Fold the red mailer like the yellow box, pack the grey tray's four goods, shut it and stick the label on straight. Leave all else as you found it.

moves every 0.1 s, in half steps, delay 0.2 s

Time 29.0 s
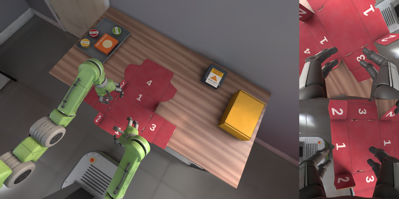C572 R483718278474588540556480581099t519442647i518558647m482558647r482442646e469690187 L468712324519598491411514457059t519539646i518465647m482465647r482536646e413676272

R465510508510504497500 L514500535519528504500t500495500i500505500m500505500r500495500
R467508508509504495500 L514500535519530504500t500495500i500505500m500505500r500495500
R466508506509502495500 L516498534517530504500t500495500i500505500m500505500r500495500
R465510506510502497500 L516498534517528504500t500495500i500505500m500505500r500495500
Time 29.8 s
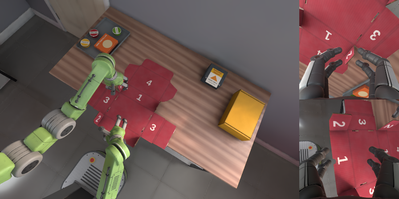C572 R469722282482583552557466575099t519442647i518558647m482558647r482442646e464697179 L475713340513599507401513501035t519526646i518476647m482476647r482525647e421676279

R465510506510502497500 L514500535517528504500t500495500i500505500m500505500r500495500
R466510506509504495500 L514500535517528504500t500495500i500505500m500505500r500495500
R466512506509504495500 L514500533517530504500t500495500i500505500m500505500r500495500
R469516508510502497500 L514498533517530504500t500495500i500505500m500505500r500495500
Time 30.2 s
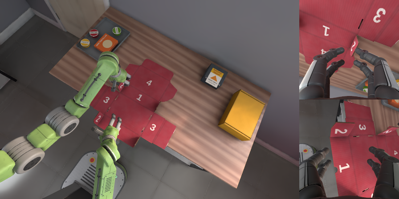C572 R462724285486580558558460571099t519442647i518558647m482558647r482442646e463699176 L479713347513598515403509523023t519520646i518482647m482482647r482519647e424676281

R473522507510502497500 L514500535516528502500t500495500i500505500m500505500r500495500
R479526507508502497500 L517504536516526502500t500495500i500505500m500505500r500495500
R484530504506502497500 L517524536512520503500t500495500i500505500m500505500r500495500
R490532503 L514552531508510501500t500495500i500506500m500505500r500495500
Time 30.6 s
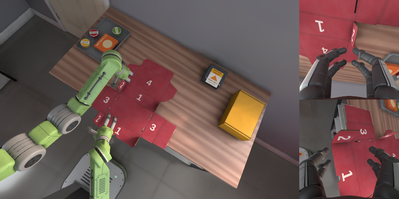C572 R457728287489577563558453567099t519442647i518558647m482558647r482442646e463701173 L482714355514596523410503543011t519514646i518487647m482487647r482513647e426674284

R497534504 L506578519t500495500i500506500m500505500r500495500
R500534504e499532506 L498592502t500495500m500505500r500495500e498510500
R502534502 L495584493t500499500i500502499m500502499r500499499
R500534502 L492564487t500493497i500512495m500512495r500489495
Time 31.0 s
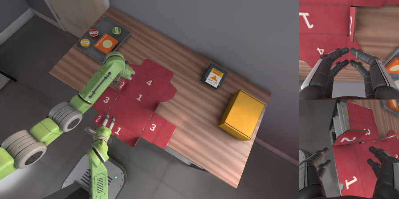C572 R455735288490576564558452566099t519442647i518558647m482558647r482442646e464705173 L485726361515595527413500550000t519508647i518493647m482493647r482508647e427674285

R500528500 L495538491t500496498i500508497m500507497r500493497
Lt500494497i500510496m500509496r500491496
L495516495498500500500t500486493i500521489m500520489r500479489
Lt500477487i500532479m500532479r500467479
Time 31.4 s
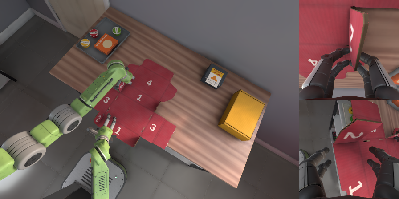C572 R455741288490576564558452566099t519442647i518558647m482558647r482442646e464707172 L485735360516595528413500549000t518507647i518495646m482495647r482507646e426677283

Lt500474484i500536474m500536474r500464475
hold
Li500535475
R500500502
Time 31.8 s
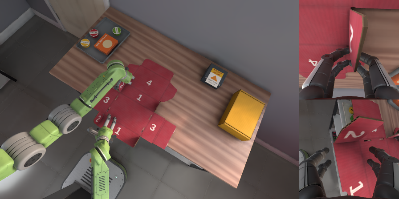C572 R456741289490576564558452566099t519442647i518558647m482558647r482442646e464707173 L484736360515595527413500550000t518506646i518497645m482496646r482505646e426677283

R502500504
hold
R500500500
hold
R500500502
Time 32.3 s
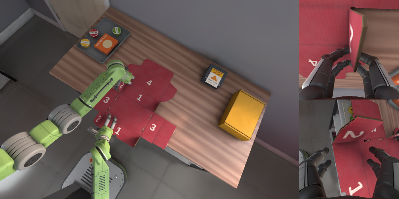C572 R456741289490576564558452566099t519442647i518558647m482558647r482442646e464707173 L484736360515595527413500550000t518506646i518497645m482496646r482505646e426677284

R508500517498500502500
R516498530495502505500
R515492524487504512500
R509486509482506520500
R506482501481508525500
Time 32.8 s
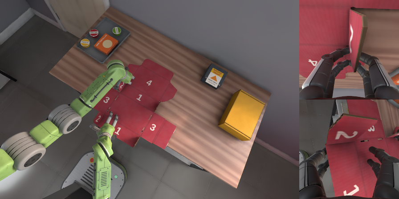C572 R458741293488578561560457567100t519442647i518558647m482558647r482442646e464707179 L484736360515595527413500550000t518506646i518497645m482496646r482505646e426677284

R508480501481508526500
R508482503481508526500
R509484505479508527500
R511486507479510529500t500504500
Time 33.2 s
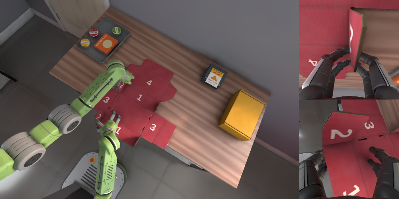C572 R459737293476582552570477568102t518439646i518558647m482559646r482442646e465703186 L484736360516595527413500550000t518506646i518497645m482496646r482505646e426677284

R515486510482512530500m500498501
R518486512482514530500t500506501
R518488516482516530500m500499501
R521488524484518534500t501506501
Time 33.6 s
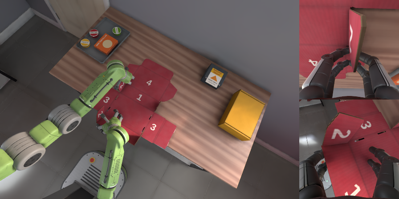C572 R461733295464582544577499564102t518439646i518558647m482557647r482442646e467700194 L484736360516595527413500550000t518506646i518497645m482496646r482505646e426677284

R528488531488522534500t501506501
R526490531493520527500m500503500
R522496528496518519500t501506501m500504499
R512502517496512517500t501507501 L497510494
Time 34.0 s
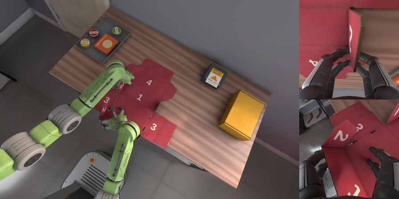C572 R465731300453577544582520554101t518440646i518558647m482555647r482442646e471697201 L484736360516595527413500550000t518506646i518497645m482496646r482505646e426677283

R505508507492508517500m500505499 L497506494
R498510496494504513500 L495506489
R492508487m500507500 L492506483500502500500
R485508476497504504500m500506500 L489506473m500535475
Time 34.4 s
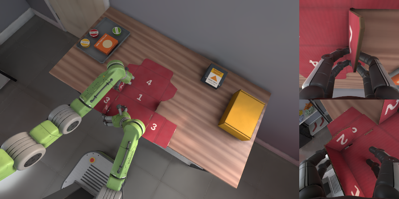C572 R467730302449574544583529548098t519444647i518558647m482555646r482442646e473696202 L484736359516595527413500550000t518506646i518497645m482496646r482505646e425678283

R482508470m500505500 L486504467500502500500
R485510476t500500499 L489504473
hold
Rt500498499m500501500
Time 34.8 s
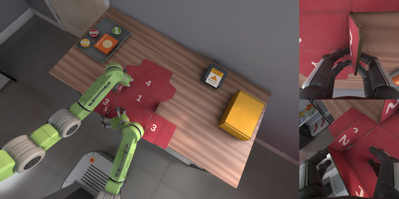C572 R464730298449573545583528548095t518446647i518558647m482560646r482442646e471697198 L482736355516595528414500551000t518506646i518498645m482495646r482505646e423684279

Rt501498500
R500508498497502504500t501498500m500500501
R508506501500496498500t501498500
R517502504503490494500m500500501 L497498494
R515504504500494500500t501499500m500502500 L492470501506494497500
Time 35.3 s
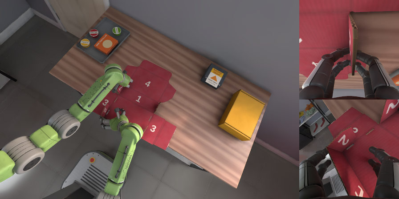C572 R464730298449574545583528548098t518443646i518558647m482559647r482442646e471697198 L482736355516595527414500551000t518506646i518497645m482495646r482505646e423683279

R506506503495500509500t501502501m500502499 L488442503511490495500
R500506500493502509500t501504501 L485440494511492495500
L485460480505496495500
Rt501504501 L484468470505498495500
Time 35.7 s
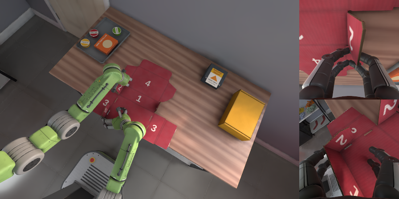C572 R467730299448574543581527552103t518439646i518558647m482558647r482442646e473696201 L481728356517593533412500547000t518506646i518497646m482495646r482505646e421685276

Rt501504501 L481462462508500497500t500481489i500527483m500529482r500472483
L472460451510500497500t501480489i500528482m500529481r500471482
Rt501505500 L467460442508500497500t501477487i500531478m500533478r500468479
Rm500504500 L462472436500500500500t501478487i500530479m500531479r500469480
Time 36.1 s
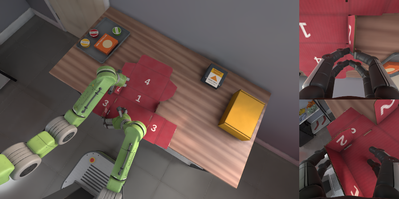C572 R467730299448574542581528551102t519440647i518558647m482556646r482442646e473696201 L477721350520590538412500547000t518506646i518497646m482495646r482505646e416691269

Rt501506500m500505500 L464484438491500505500t501484492i500522487m500523487r500477488
L467500444487500508500t501488494i500517491m500518491r500483491
L470510449487500508500t500490495i500513493m500514493r500486493
L469518445481500510500t500494497i500508496m500509496r500491496
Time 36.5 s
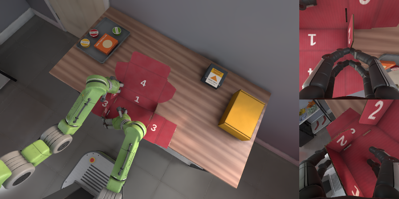C572 R467730299447574542581528552100t519441646i518558647m482557646r482442646e473696201 L470716337520590538412500547000t518507646i518497646m482495646r482505646e411694262

Rm500505500 L469522441473500513500i500509495m500511495r500490495
L476520451470500516500i500508496m500509496r500491496
Rt500505500 L482516466472500516500t501495498
Rt500505501m500505500 L487512475477500511500i500508497
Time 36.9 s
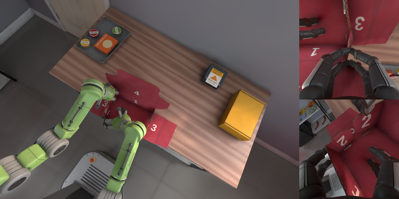C572 R467730299447574542581528552100t519442646i518558647m482557647r482442646e473696201 L463719326513596525412500547000t518506646i518497646m482495647r482506646e409693260

L487512477483500508500
Rm500506500 L489512479485500508500t500493497i500510496m500510496r500491496
L490510483483500508500t500492496i500512494m500511495r500489495
L493510489487500508500r500490496
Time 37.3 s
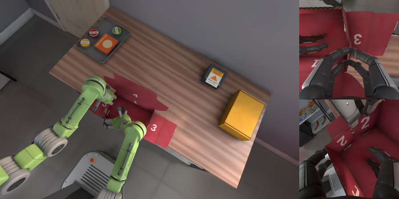C572 R467730299448574542581528551100t518442647i518558647m482557647r482442646e473696201 L460722320505599511412500547000t518507647i518495647m482495646r482505646e409688261

Rm500506499 Lt500491496i500513494m500512495r500489495
Lt500492496
Rm500507499 L500508500t500493497i500510495m500510496r500491496
R502504498 Lt500497499i500505498m500504498r500497499
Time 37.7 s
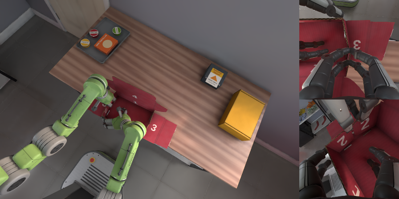C572 R467730299447574542581528551099t518442647i518558647m482557647r482442646e473696201 L459722318502600504412499547000t518507646i518496646m482495646r482505646e410686262

R506488485t500505500m500507499 Lm500504498
R515468472498500502500t500502500i500497500m500502499r500503500 Lt500497498i500505498m500503498r500498499
R517454474502490498500t500499500i500492500m500490500r500509500 L500508498498500500500i500504498m500502499
R516452480503478492500t500497500i500488500m500488500r500513500 Lm500502499r500499499
R513460488504470487500i500488500m500487500r500513500 Lm500501499
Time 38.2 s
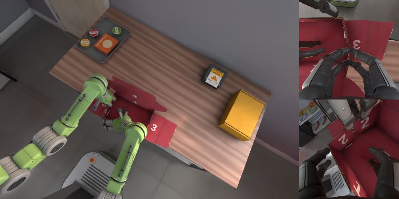C572 R469726295447574542581529552095t518445647i518556647m482561646r482443646e473694199 L459722318501600504412499547000t518508647i518496646m482495646r482505645e410685262

R511466493506468483500i500488500m500488500r500512500 Lt500497498r500500499
R513472494506466483500i500488500m500487500r500512500 Li500503499m500500499r500501499
R517474494506466483500i500488500m500488500r500512500 Lm500499500r500501500
R521478493506466483500i500488500m500488500r500512500 Li500502499r500502500
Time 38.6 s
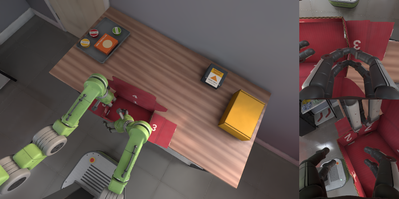C572 R472718293447578534570518569083t518443647i518542647m482545646r482459646e476689204 L459722318501600504412500547000t518508646i518496646m482495645r482505644e410685262

R525482493508464481500i500488500m500488500r500512500 Lm500498500
R528486495508464481500i500488500m500488500r500512500 Lt500497499
R528488497506466483500i500488500m500488500r500511500 Lm500498500r500502501
R528490497506466483500i500495500m500489500r500505500e513484527
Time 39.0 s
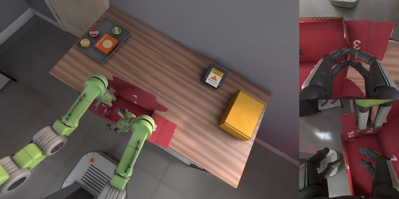C572 R477714291449583525552507585069t518442647i518528647m482531647r482473646e478684209 L459722318501600503412500547000t518509646i518496645m482494644r482506644e410685262

R530492496506466483500i500495500m500495500r500504500e513484525
R530492496506466481500t500502500i500499500r500501500e511482525 Li500501500
R528492497506466481500t500518499i500485495m500487495r500515495e508472517 Le500504500
R528494497508466483500t500508500i500499500m500498500r500501500 Lt500498499
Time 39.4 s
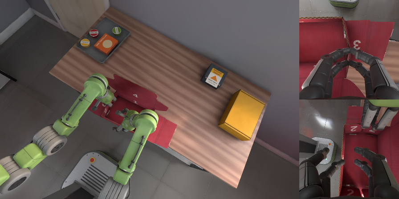C572 R483713290455588516530498595061t518442647i518519647m482520647r482481647e481680214 L459722318501600503412500547000t518509646i518496645m482493644r482507644e410685262

R528492497508466483500t500509500m500500501
R530494496506466481500t500508500
R528494497506466481500t500512500
R528496497508466483500t500512499 Lm500501500
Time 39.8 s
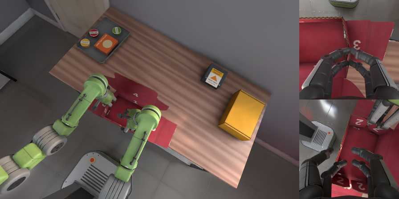C572 R489711290463592511505490599045t518455647i518516646m482517646r482484646e482676217 L459722318501600503412500547000t518509646i518496645m482493644r482507644e410685262

R528496495508466483500t500512500 Lr500500501
R530496494508466481500t500512500
R530498496506466481500t500512500 Lm500501500
R530500496506466483500t500504499i500494498m500494498r500506498
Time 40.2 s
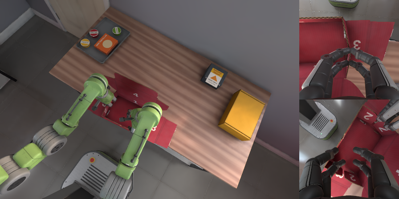C572 R496711289472596507479486597031t518470647i518518647m482517647r482482646e483676218 L459722318501600503412500547000t518509646i518496645m482493644r482507644e410685262

R530500496506466483500t500512495i500479491m500479491r500521491
R528500495508466481500t500504500i500501500m500501500r500499500 Lm500502500r500499500
R528500495508466481500t500507498i500495498m500495498r500505498
R528502495508466483500t500498503i500512505m500511504r500490504
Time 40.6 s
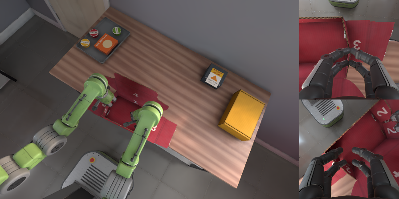C572 R503711289483598506454486588007t518483644i518506642m482507643r482493642e483677219 L459722318501600503412500547000t518509646i518496645m482493645r482507644e410685262

R530502496506466483500r500493503
R530504494506466481500
R528506495508466481500
R526512495508466483500i500501500 Lt500498499
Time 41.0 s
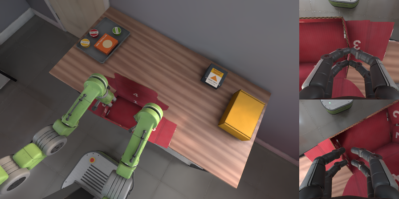C572 R509712288494599508432490573017t518482647i518516647m482516646r482485646e483682219 L459722318501600503412500547000t518509646i518496645m482493645r482507645e410685262

R524516497506466483500 Li500500499
R520524498506466483500
R514536498506470483500
R508566501505482489500
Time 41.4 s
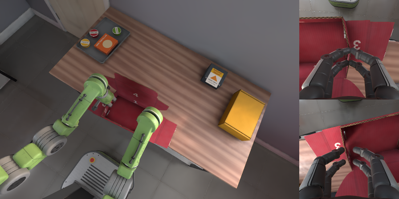C572 R515715287503599513415496553019t518482647i518517647m482518647r482483647e484691218 L459722318501600503412500547000t518509646i518496645m482493645r482507645e410685262

R504588503 Li500501501m500502500r500498500
R502566504
R500524500500500500500
Li500501500
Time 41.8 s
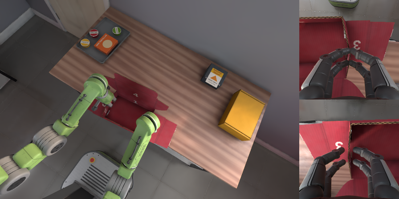C572 R517729288508598516410500543019t518482647i518517647m482518647r482483647e482702216 L459722318501600503412500547000t518509646i518496644m482493645r482507645e410685262

Lm500502499
hold
R498500500
Rt500506500i500494500m500495500r500505500
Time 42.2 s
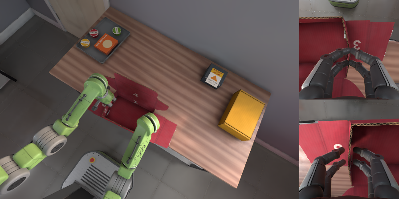C572 R517730288508598516410500543019t518482647i518517647m482518647r482483647e482702216 L459722318501600503412500547000t518509646i518496645m482494645r482507645e410685262

R496498502
R494496503t500506500i500494500m500495500r500506500
R494496503t500506500i500494500m500495500r500506500
R494498503t500506500i500494500m500495500r500506500
R494498503t500506500i500494500m500495500r500506500
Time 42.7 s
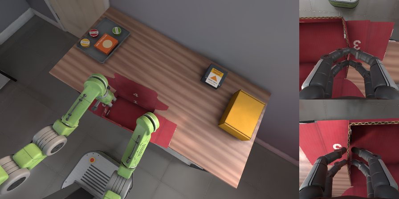C572 R517730289508598516410500543007t518488647i518512647m482513647r482488647e482702216 L459722318501600503412500547000t518509646i518496645m482494645r482507645e410685262

Rt500501500i500495500m500495500r500506500
R496498500t500503499i500497499m500498500r500502499
Rt500513493i500483491m500485492r500516491 Lm500503499
Rt500523487i500471482m500472483r500528482
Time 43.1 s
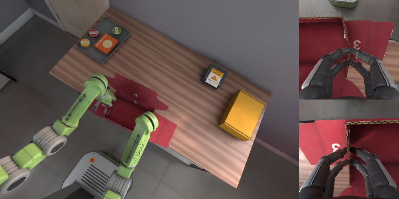C572 R516729289508598516410500543000t518492648i518508648m482509648r482493648e482701216 L459722318501600503412500547000t518509646i518496645m482494645r482507645e410685262

R497498494500502500500t500528482i500463473m500464474r500536474 L500506498500502500500
R492498483500506500500t500527483i500464474m500465476r500535476 L500506498500508500500
R487498475500512500500 L500506498500512500500
R482498472500514500500m500466477e493506489 L500506498500512498500e498498500
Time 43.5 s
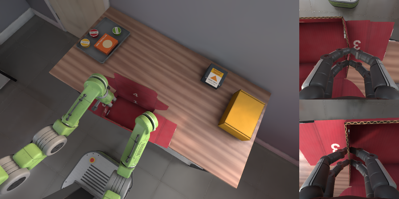C572 R515729289508598516410500544000t518494646i518506647m482507646r482494646e481702215 L459722318501600503412499548000t518509646i518496645m482494645r482507645e410685262

R485502480500510500500e490510487 L490488499497510494500t500501500i500498501m500501500r500500499
R493508489 L472456503492504485500t500509500i500488502m500491501r500509501
R494510497 L447450511489498473500t500517501i500479502m500481502r500519502
R492506501496500500500e500504500 L419476514486496467500t500517500i500479501m500479501r500520502e431482492
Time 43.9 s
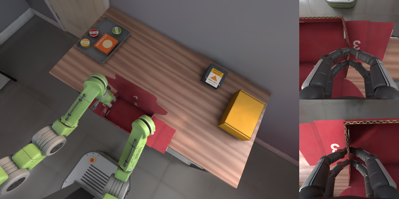C572 R513730284509598515414500551000t518494646i518506646m482507646r482494646e479704212 L458720318504600502416502555000t518510646i518495645m482494645r482507645e407683262

R490504503494500503500 L401508516484496466500t500510500m500486501
R488504503 L396518519483496464500i500494500m500494500r500506500
R488504503496500502500 L398520519483496464500r500501500
R488502503496500502500 L397520517483496464500t500499500i500501500
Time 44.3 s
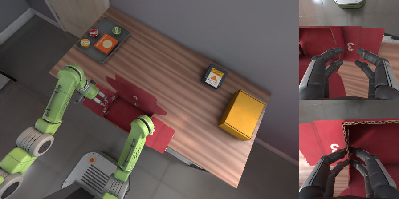C572 R512730285508599513414500551000t518494646i518506646m482507646r482494646e480703213 L442717321527596492418527551038t518527646i518474647m482474647r482526647e393682260

R490502503496500502500 L405534516484496466500m500501500r500499500
L421556512484496466500
L447576509486496467500r500499500
L474594503488496471500t500499501
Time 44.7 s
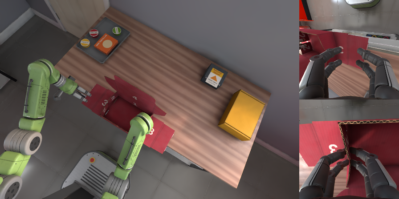C572 R510730286507599511414500552000t518494646i518506646m482507646r482494646e479702215 L423722325551584482428553544038t518527646i518474647m482473647r482527647e382685261

L492580501491496479500i500501500m500501500r500499500
L500542498t500499500
hold
hold
